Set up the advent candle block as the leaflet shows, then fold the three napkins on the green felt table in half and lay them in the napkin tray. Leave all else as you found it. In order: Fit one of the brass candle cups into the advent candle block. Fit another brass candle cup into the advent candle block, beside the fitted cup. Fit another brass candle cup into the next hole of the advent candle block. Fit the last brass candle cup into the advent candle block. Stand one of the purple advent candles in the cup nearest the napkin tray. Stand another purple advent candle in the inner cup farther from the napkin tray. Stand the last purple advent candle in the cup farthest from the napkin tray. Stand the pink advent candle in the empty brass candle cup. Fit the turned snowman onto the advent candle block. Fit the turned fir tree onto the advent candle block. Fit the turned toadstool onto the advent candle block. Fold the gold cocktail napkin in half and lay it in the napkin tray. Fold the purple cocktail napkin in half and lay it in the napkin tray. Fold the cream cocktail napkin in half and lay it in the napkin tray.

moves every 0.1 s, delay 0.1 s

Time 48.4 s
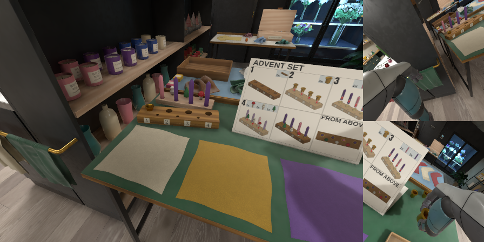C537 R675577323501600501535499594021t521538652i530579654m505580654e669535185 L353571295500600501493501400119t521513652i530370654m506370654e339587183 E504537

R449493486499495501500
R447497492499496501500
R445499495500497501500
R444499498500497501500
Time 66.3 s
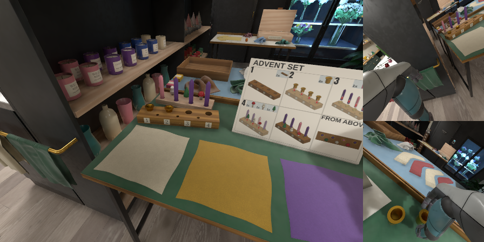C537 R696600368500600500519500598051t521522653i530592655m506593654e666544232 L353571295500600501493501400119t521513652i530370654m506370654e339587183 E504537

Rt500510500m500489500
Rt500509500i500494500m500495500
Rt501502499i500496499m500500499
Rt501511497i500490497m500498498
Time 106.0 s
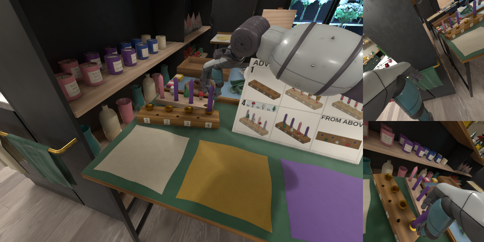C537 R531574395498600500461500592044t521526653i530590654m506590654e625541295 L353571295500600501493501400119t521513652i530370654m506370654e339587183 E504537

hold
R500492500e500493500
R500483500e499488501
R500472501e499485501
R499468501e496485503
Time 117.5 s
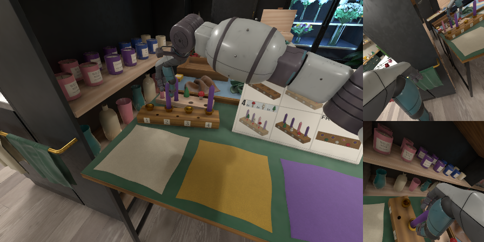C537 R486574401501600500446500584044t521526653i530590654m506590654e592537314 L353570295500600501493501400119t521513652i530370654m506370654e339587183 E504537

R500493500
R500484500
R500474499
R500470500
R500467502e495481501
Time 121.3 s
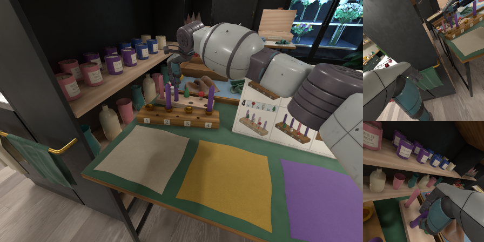C537 R494580431500600500461500592013t521540652i530573654m506574653e576538319 L353571295500600501493501400119t521513652i530370654m506370654e339587183 E504537

Ri500490497m501496499
hold
R500499500t502514496
R500493500
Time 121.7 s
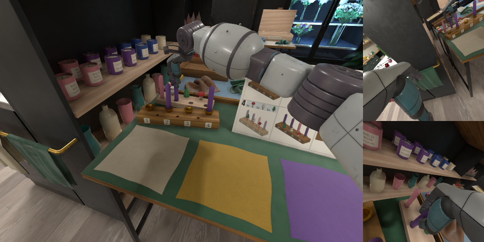C537 R494580431500600500461500592013t521541653i530573654m506574654e576538319 L353571295500600501493501400119t521513652i530370654m506370654e339587183 E504537

R500484500
R500475500
R499469499
R498467495
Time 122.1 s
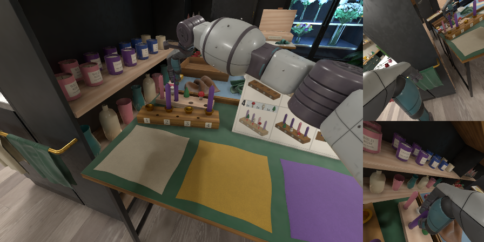C537 R494575431500600500461500592013t521541653i530573654m506574654e575536319 L353571295500600501493501400119t521513652i530370654m506370654e339587182 E504537

R494470491e501482499
R486479488500498499500
R476487487500496499500
R467493484500494500500
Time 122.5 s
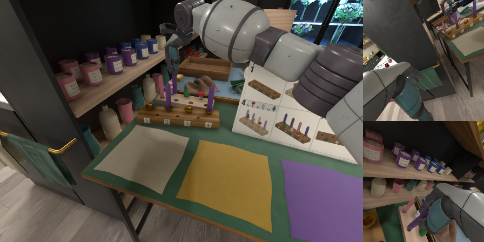C537 R492563429500600500461500592013t521541653i530573654m506574654e575529319 L353571295500600501493501400119t521513652i530370654m506370654e339587183 E504537

R462496481500492500500t503513496m500495498
R464499477500491500500
R469500475500492500500e495500501
R474501473500492500500e500501500
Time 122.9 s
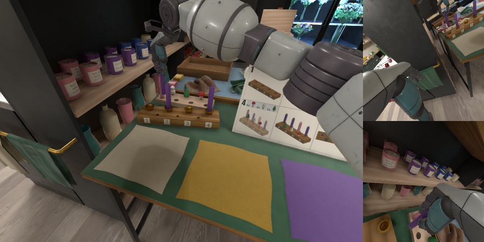C537 R477561421501600500451500587012t522541653i530573655m506574654e570529320 L353570295500600501493501400119t521513652i530370654m506370654e339587183 E504537

R477503472499492501500e502503500
R481507473499493501500e506505499
R485508476499494500500
R490507480500495500500
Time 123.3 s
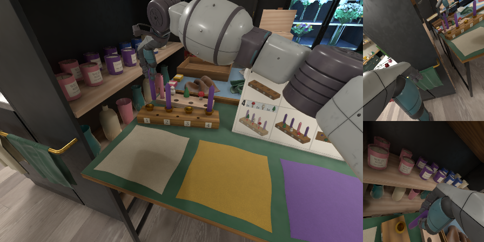C537 R468562412500600500443500582012t522541653i530573655m506574654e571530320 L353571295500600501493501400119t521513652i530370654m506370654e339587183 E504537

R493506484500496500500
R497503491
hold
hold
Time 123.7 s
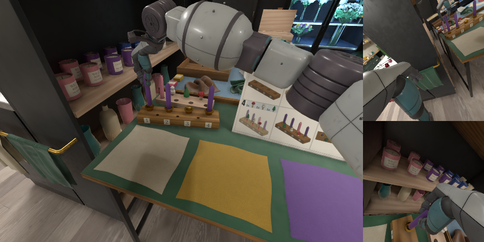C537 R464564404500600501438500578012t522541653i530573655m506574654e573532319 L353571295500600501493501400119t521513652i530370654m506370654e339587183 E504537

hold
R499502500
R498503501
R498505501
R498505501
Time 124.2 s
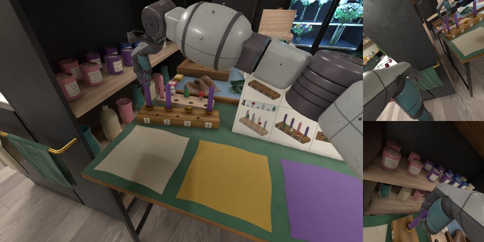C537 R464565404500600500438500578012t522541653i530573655m506574654e572532320 L353571295500600501493501400119t521513652i530370654m506370654e339587183 E504537

R499507500
R500508500
R500509500
R500508500
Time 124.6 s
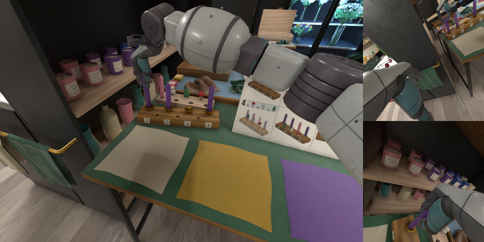C537 R463567404500600500438500578012t522541653i530573655m506574654e572534320 L353571295500600501493501400119t521513652i530370654m506370654e339587183 E504537

R500508500
R500508500
R500509500
R500508500
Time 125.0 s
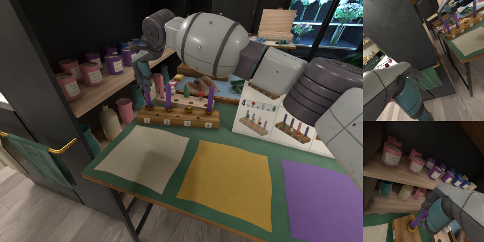C537 R463571404500600500438500578012t522541653i530573655m506574654e572536320 L353571295500600501493501400119t521513652i530370654m506370654e339587183 E504537

R500507500
R500506500
R500505500
R500506500
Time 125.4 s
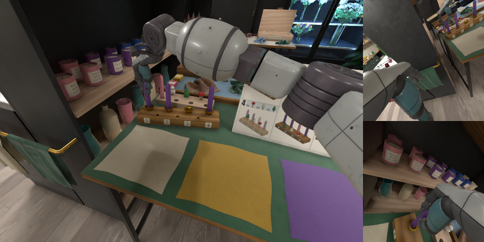C537 R463574404500600501438500578012t522541653i530573654m506573654e573538320 L353571295500600501493501400119t521513652i530370654m506370654e339587183 E504537

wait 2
R500503500
R500501500t502510497i499492497m500497499e499496501
Rt501504499i500497499m500499499
Rt500499500i500501500m500501500
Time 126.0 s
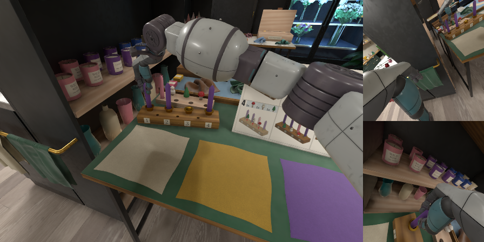C537 R463574404500600501438500578012t522540653i530572654m506573654e573537320 L353571295500600501493501400119t521513652i530370654m506370654e339587183 E504537

R500501500
Ri500501500m500501500
Rt500499500i500501500m500501500
Rt500497500i500503500m500503500
Rt500492500i500510500m500509500
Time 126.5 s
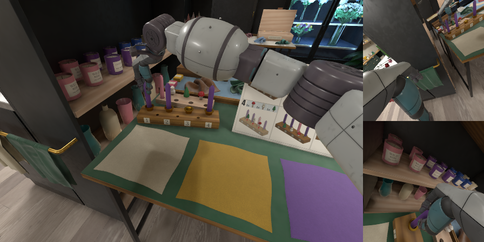C537 R463574404500600500438500578016t521538653i530574655m506575654e573537319 L353571295500600501493501400119t521513652i530370654m506370654e339587183 E504537

Rt500489500i500512500m500512500
Rt500489501i500512500m500512501
Rt500494501
Rt500498500
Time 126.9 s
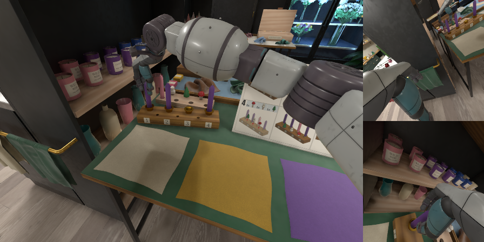C537 R463574404500600500438500578038t521528653i530586655m506587654e573537319 L353571295500600501493501400119t521513652i530370654m506370654e339587183 E504537

hold
hold
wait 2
R500493500
R500485500
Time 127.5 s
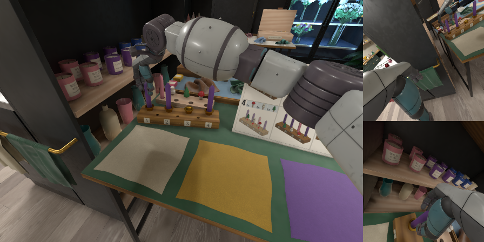C537 R463574404500600500438500578044t521526653i530590655m506590655e573537319 L353571295500600501493501400119t521513652i530370654m506370654e339587183 E504537

R500475500
R500471500
R500467503e496481499
R502468506e493480500
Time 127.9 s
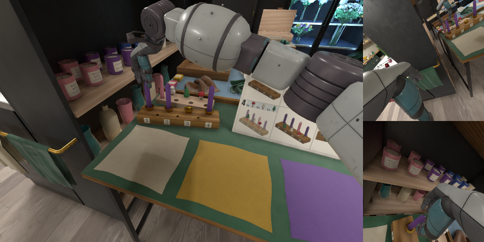C537 R463564404500600501438500578044t521526653i530590655m506590655e572533320 L353571295500600501493501400119t521513652i530370654m506370654e339587183 E504537

R505478513500504500500e493485500
R507492520500508500500
R509500530500513500500
R511500537500516500500
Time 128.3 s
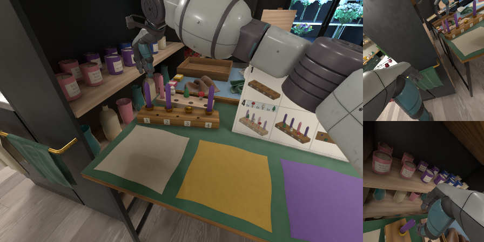C537 R465556410500600500443500582044t521526653i530590655m506590655e569527320 L353571295500600501493501400119t521513652i530370654m506370654e339587183 E504537

R513500540500515500500
R513501539500512500500e478494500
R513504538501507500500e477496501
R512509537e475501501
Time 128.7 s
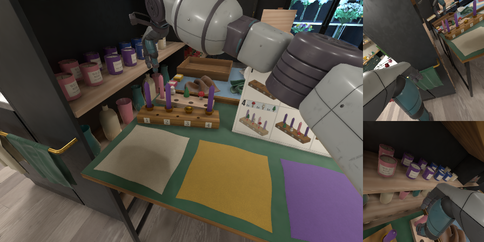C537 R470557424500600499459501591044t521526653i530590655m506590655e560525321 L353571295500600501493501400119t521513652i530370654m506370654e339587183 E504537

R510517532e476507502
R508524526e481511501
R505530515e492515502
R502533506e502518501
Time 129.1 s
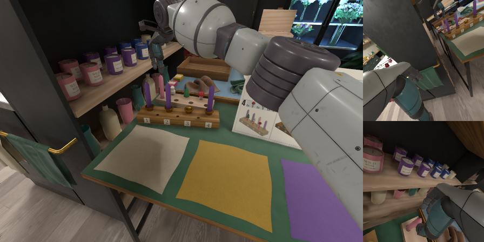C537 R474564437500600499461501592044t521526653i530590655m506590655e550527321 L353571295500600501493500400119t521513652i530370654m506370654e339587183 E504537

R501532501t500501500i499499500m500499500e507518501
R500528500t500502500m500498500e507514500
R499523500t500503500i500498500m500499500e504513500
R499516500t500501500i500499500m500499500e502509500
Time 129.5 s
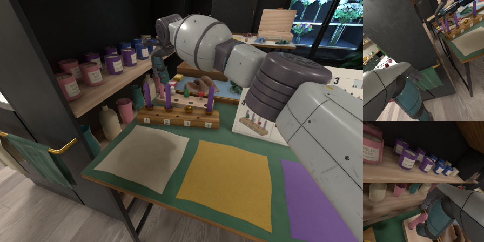C537 R475576438500600500461500592042t521527653i530589655m506589655e551533322 L353571295500600501493501400119t521513652i530370654m506370654e339587183 E504537

R500509499
hold
hold
hold
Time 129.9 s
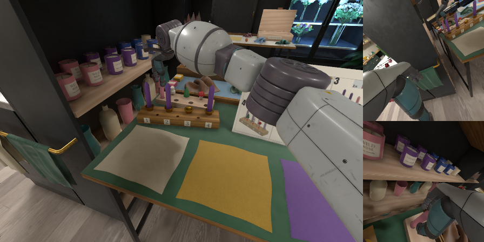C537 R475580438500600500461500592040t521528653i530588655m506588655e552536322 L353571295500600501493501400119t521513652i530370654m506370654e339587183 E504537

R500500501
hold
hold
Rt500502500i500497500m500496500
Rt500506500i500493500m500493500
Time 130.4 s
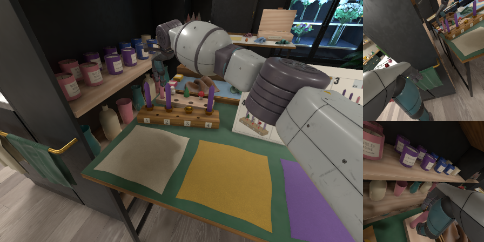C537 R475580438500600500461500592040t521528653i530588655m506588655e551536322 L353571295500600501493501400119t521513652i530370654m506370654e339587183 E504537

Rt500509500i500490500m500490500
Rt500511500i500489500m500489500
Rt500510500i500495500m500495500
Rt500504500i500495500m500495500
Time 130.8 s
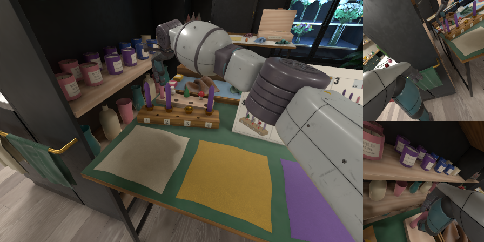C537 R475580438500600500461500592022t521536653i530578655m506578655e551536322 L353571295500600501493501400119t521513652i530370654m506370654e339587183 E504537

Rt500498500i500499500m500499500
Rt500503499i500495499m500496499
Rt501511497i500492498m500496498
Rt501516495i500490496m500495497
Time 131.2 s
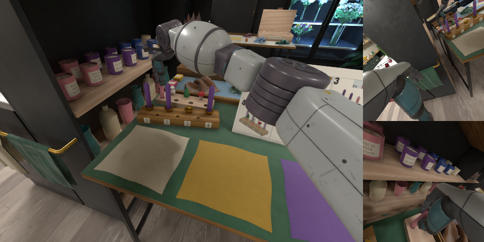C537 R475580438500600500461500592015t522539653i530574655m506574655e551536322 L353571295500600501493501400119t521513652i530370654m506370654e339587183 E504537

Ri500492497
Rt500510497i500494498m500495499
Rm501495499
hold
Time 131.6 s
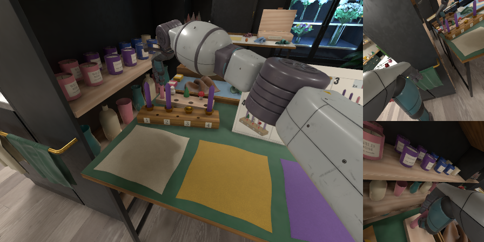C537 R475580438500600500461500592011t522542652i530572654m505574655e551536322 L353571295500600501493501400119t521513652i530370654m506370654e339587183 E504537

Rt500509498
R500499500
R500492500
R500482500
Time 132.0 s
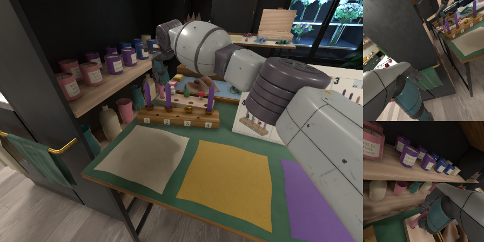C537 R475579438500600500461500592012t522541653i530572654m506574655e551536322 L353571295500600501493501400119t521513652i530370654m506370654e339587183 E504537

R499471499
R499466497
R500466494t500508498i499495499
R504472491
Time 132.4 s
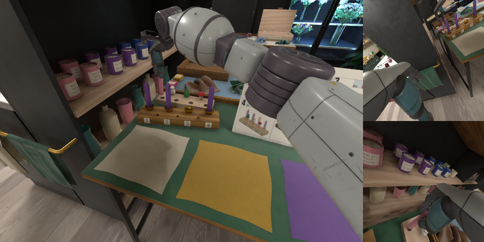C537 R474568437500600500461500592012t522541653i530572654m506574655e550531322 L353571295500600501493501400119t521513652i530370654m506370654e339587183 E504537

R516481487e529490498
R530488484t500508498e545494497
R542494480e556501495
R545497476e559505492
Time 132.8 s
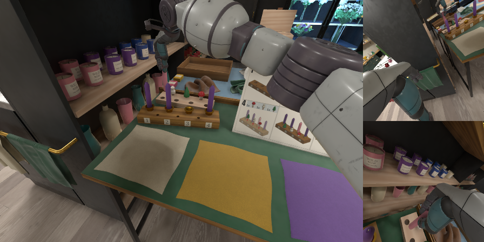C537 R482561432500600501461500592012t522541653i530572655m506574655e561527321 L353571295500600501493501400119t521513652i530370654m506370654e339587183 E504537

R542499474t500510497e559504488
R537500472i500495498
R533502469499499500500
R530502467499498500500t500509497
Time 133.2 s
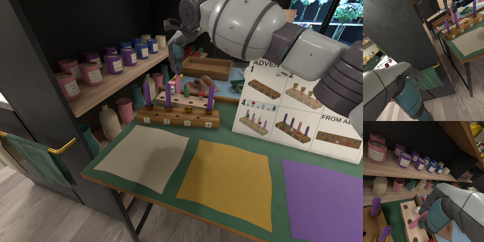C537 R496559422500600501461499592012t522541653i530572655m506574655e584528316 L353570295500600501493501400119t521513652i530370654m506370654e339587183 E504537

R526505467499497500500
R522506467
R514508468498498500500t500511497i499494498m500494498e530504486
R507508469t500512497i499493498e525503487
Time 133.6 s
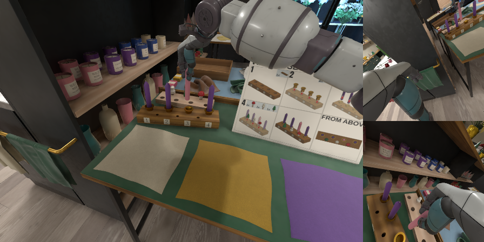C537 R507561409500600502458499591012t522541653i530572654m506574655e601531310 L353570295500600501493501400119t521513652i530370654m506370654e339587183 E504537

R501508474e517503491
R499507480499499500500t500510497i500494498e511504494
R499505489
Rt500506498i500497499m501496498
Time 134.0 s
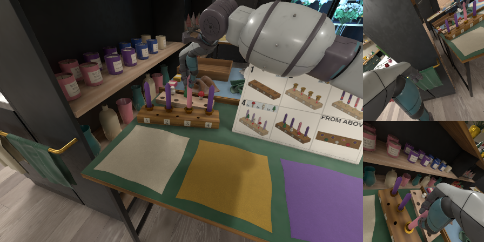C537 R508564398500600501457499590011t522541653i530572654m505574655e609533306 L353571295500600501493501400119t521513652i530370654m506370654e339587183 E504537

Ri499497499
hold
Rt500507498
hold
R499502501t500509498i500496499
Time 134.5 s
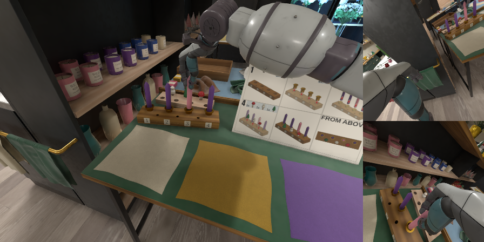C537 R508565397500600500457500590012t522540653i530572654m506574655e610533306 L353571295500600501493501400119t521513652i530370654m506370654e339587183 E504537

R499504501501500500500
R499507501
R500508500t500508498m500495498
R500509500
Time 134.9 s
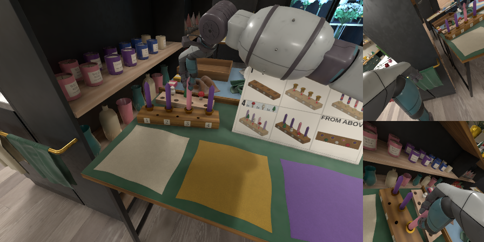C537 R508566398500600501457499590012t522541653i530572655m506574655e610534306 L353571295500600501493501400119t521513652i530370654m506370654e339587183 E504537

R500509500
R500509500t499507498
R500509500
R500509500t499506498i499497498m501496498
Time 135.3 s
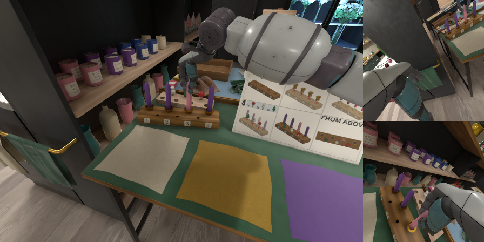C537 R508570398500600501457499590012t522541653i530572655m505574655e610536306 L353571295500600501493501400119t521513652i530370654m506370654e339587183 E504537

R500508500
R500508500
R500506500t500508498i500496499m500495498
R500505500t500510498i500495499
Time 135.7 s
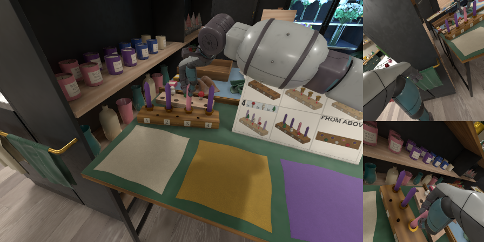C537 R508574398500600501457499590012t522541653i530572654m506574654e610538305 L353571295500600501493501400119t521513652i530370654m506370654e339587183 E504537

R501504500t500511497i500494499
Rt500512497i500493498m501494498
Rt500513496i499492497
R500504501
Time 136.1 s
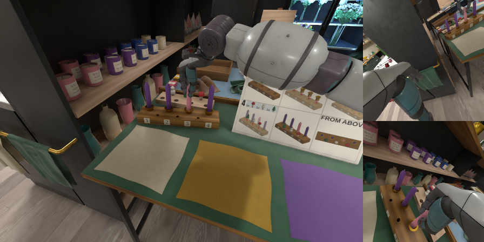C537 R508574398500600501457499590011t522541653i530572654m506574654e610539306 L353571296500600501493501400119t521513652i530370654m506370654e339587183 E504537

Ri499494497
Rt500512496i500494498
hold
R500502500t500513496i500492498m501493497
R500500500t500510497i499494498m500495498
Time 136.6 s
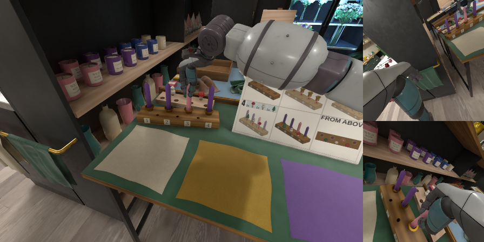C537 R508574398500600501457499590011t522542652i530572654m506574654e610539306 L353571296500600501493501400119t521513652i530370654m506370654e339587183 E504537

Rt500504499i500498499m500498499
R500500500t500499500i500501500m500501500
Ri500501500
Rt500499500i500501500m500501500
Ri500501500m500501500
